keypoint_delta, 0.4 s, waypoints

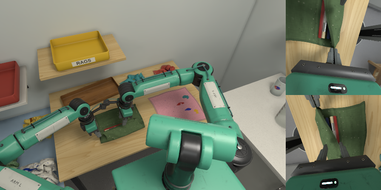R -104 837 574, -16 98 -6, -39 -1 92, 40. L -221 851 494, 25 97 -7, 38 -17 -91, 2. Base. Camera 921, 0 74 67, 100 -1 0

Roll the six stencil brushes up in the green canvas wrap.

R486506464494498496494498496 L509499461502503529498497538 B500500500
